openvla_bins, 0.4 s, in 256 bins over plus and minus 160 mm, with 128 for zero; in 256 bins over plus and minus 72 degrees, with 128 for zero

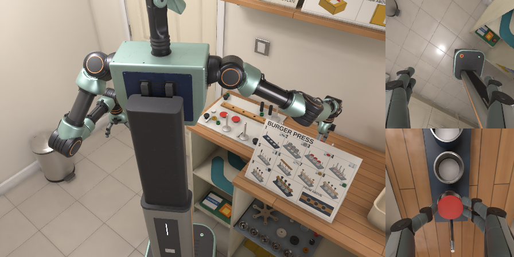R 628 68 1594, 3 74 67, 62 -54 57, 43, tips 0 -30 145, 12 29 147, -12 30 147. L -352 30 1605, 3 75 67, 99 6 -11, 126, tips 0 75 145, 12 -74 147, -12 -74 147. Base. Camera 1203, -3 -75 -66

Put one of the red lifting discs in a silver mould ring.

129 129 128 128 128 128 57 128 128 128 128 128 128 128 128 128 128 128 128 128 128 128 255 128 128 128 128 128 128 128 128 128 128 128 128
